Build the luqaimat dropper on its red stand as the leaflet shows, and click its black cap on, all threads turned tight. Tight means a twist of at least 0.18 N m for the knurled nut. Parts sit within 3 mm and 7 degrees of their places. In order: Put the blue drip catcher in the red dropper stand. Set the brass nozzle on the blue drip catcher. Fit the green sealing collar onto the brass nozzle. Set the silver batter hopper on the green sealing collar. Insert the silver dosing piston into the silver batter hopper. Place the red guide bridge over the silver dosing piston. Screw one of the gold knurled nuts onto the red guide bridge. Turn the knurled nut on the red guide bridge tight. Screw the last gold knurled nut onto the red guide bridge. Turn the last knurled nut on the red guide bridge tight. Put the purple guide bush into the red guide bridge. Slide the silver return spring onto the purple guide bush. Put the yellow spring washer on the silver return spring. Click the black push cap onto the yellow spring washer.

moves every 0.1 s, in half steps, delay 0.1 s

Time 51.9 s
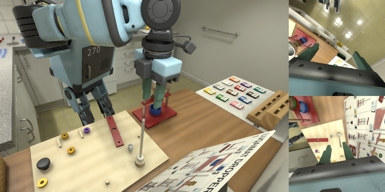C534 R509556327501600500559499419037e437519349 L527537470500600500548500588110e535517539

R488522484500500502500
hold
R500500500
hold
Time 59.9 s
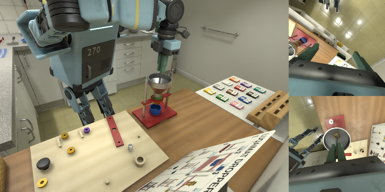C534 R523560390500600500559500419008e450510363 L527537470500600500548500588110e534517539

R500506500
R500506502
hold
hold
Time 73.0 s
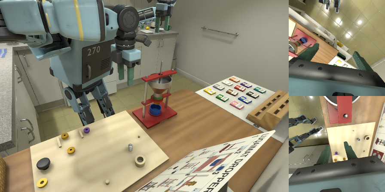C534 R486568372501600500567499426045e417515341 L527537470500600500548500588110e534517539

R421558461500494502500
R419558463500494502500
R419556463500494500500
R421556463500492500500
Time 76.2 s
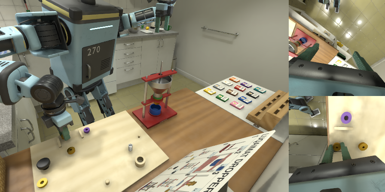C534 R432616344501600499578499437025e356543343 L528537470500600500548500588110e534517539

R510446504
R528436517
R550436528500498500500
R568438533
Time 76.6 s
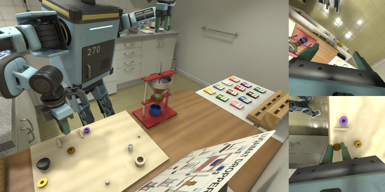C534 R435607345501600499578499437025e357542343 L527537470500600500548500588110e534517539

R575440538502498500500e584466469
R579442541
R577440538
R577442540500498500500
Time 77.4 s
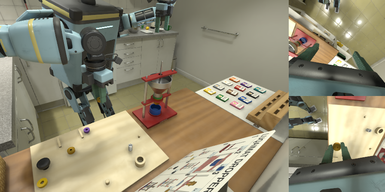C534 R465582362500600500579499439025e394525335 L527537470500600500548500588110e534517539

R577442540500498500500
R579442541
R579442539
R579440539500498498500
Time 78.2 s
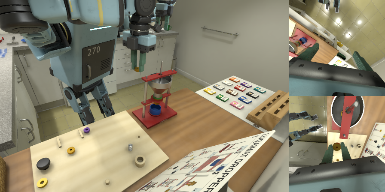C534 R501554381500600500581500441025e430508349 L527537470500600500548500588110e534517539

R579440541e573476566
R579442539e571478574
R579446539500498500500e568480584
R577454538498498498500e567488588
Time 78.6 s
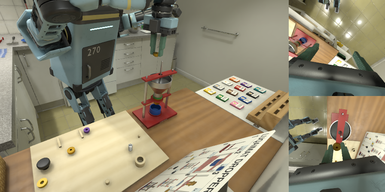C534 R518541390500600500581500442025e447503364 L528537470500600500548500588110e535517539

R573478536498498498500e568504586
R562510530e552516567
R545542521500498500500e536526540
R526568512
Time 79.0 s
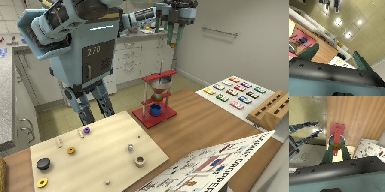C534 R532535398500600500582500443025e460503382 L528537470500600500548500588110e534517539

R513586506
R504576501
R500556500
R498530502
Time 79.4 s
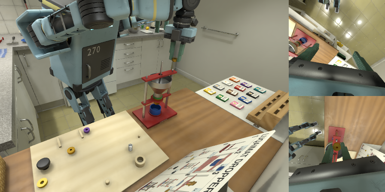C534 R537552401500600500583500444025e463511381 L528537470500600500548500588110e534517539

R500510502500498500500
hold
hold
hold
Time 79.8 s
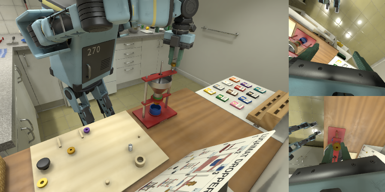C534 R537556401500600500583500444025e463512380 L527537470500600500548500588110e534517539

R500504500
R500508500
R500510500
R500510500
R500512500
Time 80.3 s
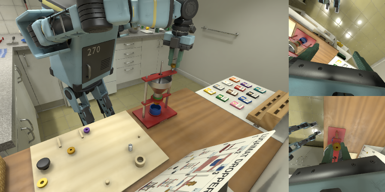C534 R537558401500600500583500444025e463513379 L528537470500600500548500588110e534517539

R500512500
R500510500
R500510500
R500510500
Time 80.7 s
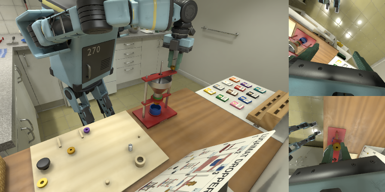C534 R537560401500600500583500444025e463514379 L527537470500600500548500588110e534517539

R500506500
hold
hold
R500504500500546500500
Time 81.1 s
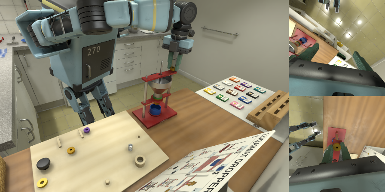C534 R537561401500600500583500444025e463514378 L527537470500600500548500588110e534517539

R500504500500592500500
R500504500500610500500e496486501
R500504500500612500500
R500504500500612500500
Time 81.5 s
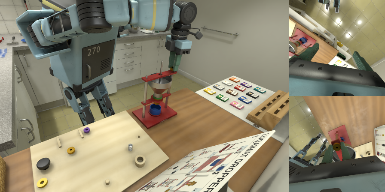C534 R537561401501600500543500410025e463513379 L528537470500600500548500588110e534517539

R500504500500610502500
R500504500500610502500
R500504502500612500500
R500504502500612500500e495482507
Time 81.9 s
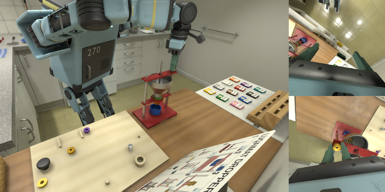C534 R537561401501600500453501412025e463511380 L527537470500600500548500588110e535517539

R500504502500612502500
R500504502500612502500
R500504502500610502500
R500504502500610502500
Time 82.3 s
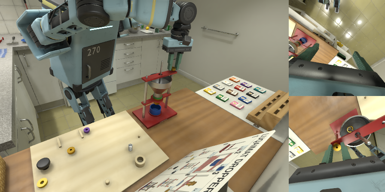C534 R537561401501600500403501476025e462507381 L527537470500600500548500588110e535517539

R500504502500610502500
R500504502500610500500
R500504502500606500500
R500504502500586502500
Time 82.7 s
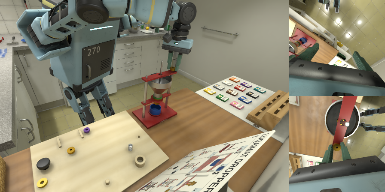C534 R537561401501600500416501555025e461505383 L527537470500600500548500588110e535517539

R500504502500558502500e500490512
R502504502500530500500
hold
hold
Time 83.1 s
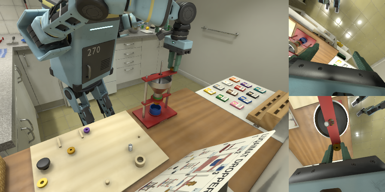C534 R537561401501600500442500581025e461502385 L527537470500600500548500588110e535517539

R502500500
hold
hold
hold
R500500500500500500500
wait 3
R500500500500492500510
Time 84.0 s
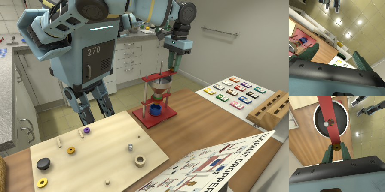C534 R537561401501600500442500581025e461502385 L527537470500600500548500588110e535517539

R502502500500456500508
R502502502500414500500
R500502500500396500500
R500500500500394500500
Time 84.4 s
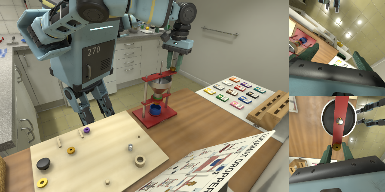C534 R537561401500600500413500550033e462504384 L528537470500600500548500588110e535517539

R498500500502392500500
R500500500502392500500
R500500500500392498500
R500500500500392498500
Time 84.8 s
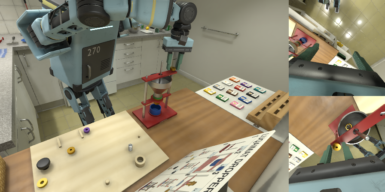C534 R537561401500600501402500481033e462507381 L527537470500600500548500588110e535517539

R500498500500392500500
R500500500500394500500
R500500500500392498500e501506494
R500500498500392498500
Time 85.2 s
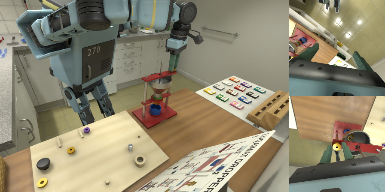C534 R537561401500600500455500411033e462510379 L528537470500600500548500588110e535517539

R500500500500392500500
R500502500500392500500
R500500500500392500500
R500500500500394500500
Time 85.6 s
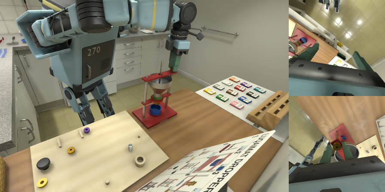C534 R537561401501600500534500406033e463513378 L528537470500600500548500588110e535517539

R500500500500394500500
R500500500500392500500
R500500500500392500500
R500502500500392500500e500504498
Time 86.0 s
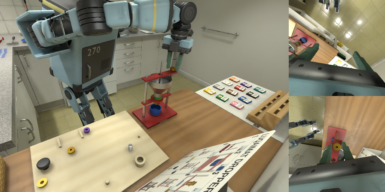C534 R537561401500600500592500460033e463515378 L527537470500600500548500588110e535517539

R500500500500392498500
R500498500500392500500
R500500500500392500500
R502500500500392500500
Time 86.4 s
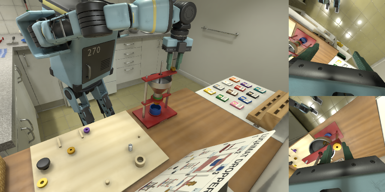C534 R537561401501600500592500539033e463516377 L527537470500600500548500588110e535517539

R500500500500394500500
R500500500500394500500
R500500500500392500500
R500500500500406500486
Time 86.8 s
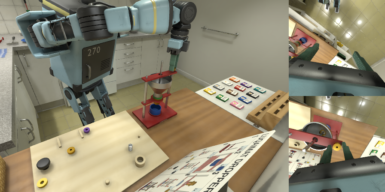C534 R537561401501600500535499593033e464519376 L528537470500600500548500588110e535517539

R500502500500484500500
R500502500500566500500e498490502
R500500500500602500500
R500500500500610502500
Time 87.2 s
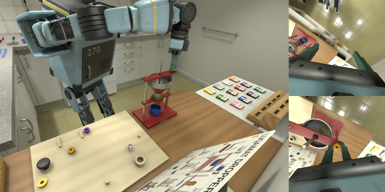C534 R537561401501600500531499595025e464519376 L527537470500600500548500588110e535517539

R500500500500610500492
R500500500500610500500
R500502500500610500500
R500502500500610500500
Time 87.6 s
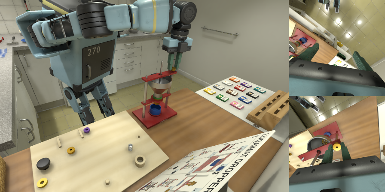C534 R537561401501600500595499532025e464517377 L528537470500600500548500588110e535517539

R500502500500610500500e497486504
R500502500500610500500
R500502500500610500500
R500502500500610502500
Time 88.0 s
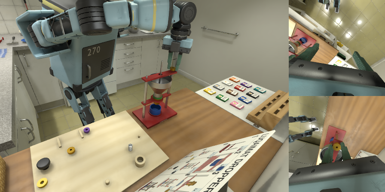C534 R537561401501600500588499452025e463515377 L527537470500600500548500588110e534517539

R498502500500612502500
R498502500500610500500
R498502500500610500500e495484503
R498502500500610500500
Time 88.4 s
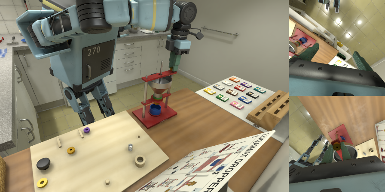C534 R537561401501600500523500403025e463513378 L528537470500600500548500588110e535517539

R498502500500610502500
R498502500500610502500
R498502500500610500500
R498502500500610500500
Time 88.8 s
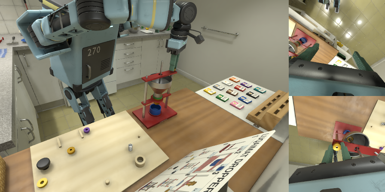C534 R537561401501600500444501417025e462510379 L528537470500600500548500588110e535517539

R498502500500610502500
R498502500500610502500e498484512
R498502500500610502500
R498502500500610502500
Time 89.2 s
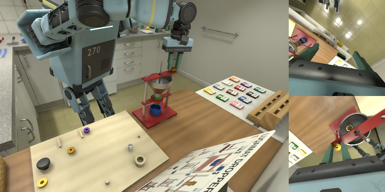C534 R537561401501600500401501486025e462507381 L528537470500600500548500588110e535517539

R498502500500610502500
R498502500500610502500
R498502500500610502500
R498502500500600502500
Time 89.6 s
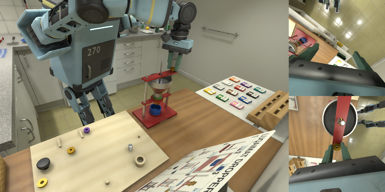C534 R537561401501600500416500555025e461504383 L528537470500600500548500588110e534517539

R498502500500562500500
R498502500500522500500
hold
hold
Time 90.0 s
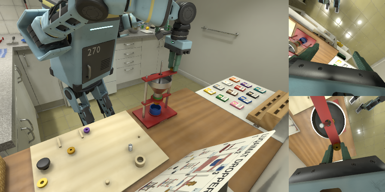C534 R537561401501600500452500588025e461503384 L528537470500600500548500588110e535517539

R500500500500500500500
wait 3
R498500500500456500510
R498502500500414500508
R500502500500398500500
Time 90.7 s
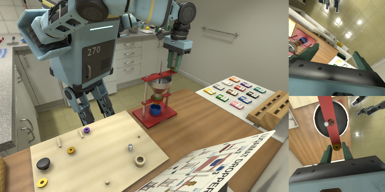C534 R537561401501600500434500575035e461503384 L528537470500600500548500588110e534517539

R502500500500398500500
R502500500500398500500
R500500500500396500500
R500500500500396500500
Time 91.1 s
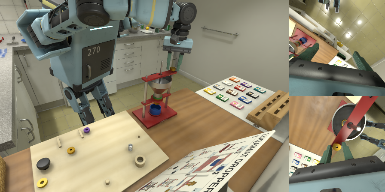C534 R537561401500600500400500508033e462507381 L528537470500600500548500588110e534517539

R500500500500398500500
R500500500500398498500
R500500500500398498500
R500500500500398500500
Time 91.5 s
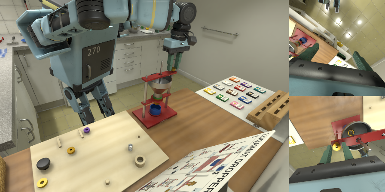C534 R537561401501600500424501435033e462510380 L528537470500600500548500588110e534517539

R500500500500398500500e502506498
R500502500500396500500
R500500500500396500500
R500500500500398500500
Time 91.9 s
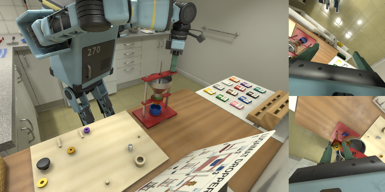C534 R537561401500600500491500400033e462512379 L528537470500600500548500588110e534517539

R500500498500398500500
R500500500500398500500
R502500500500398500500
R500500500500398500500
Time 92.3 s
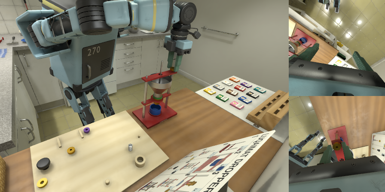C534 R537561401500600500563500422033e463514378 L528537470500600500548500588110e534517539

R500502500502396500500
R500500500500396500500
R500500500500398500500e500502500
R500500500500398500500
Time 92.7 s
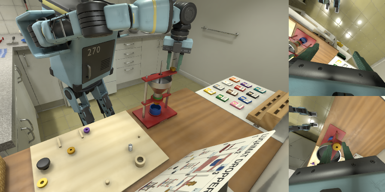C534 R537561401500600500598500479033e463517377 L528537470500600500548500588110e534517539

R500500500500398500500
R500500500500398500500
R500500500500398500500
R500500500500396500500
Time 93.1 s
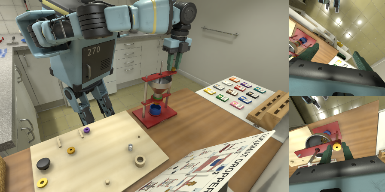C534 R537561401500600500579500561033e464518377 L528537470500600500548500588110e534517539

R500500500500396500500
R500500500500398500500
R500500500500412500486
R500500500500486500500
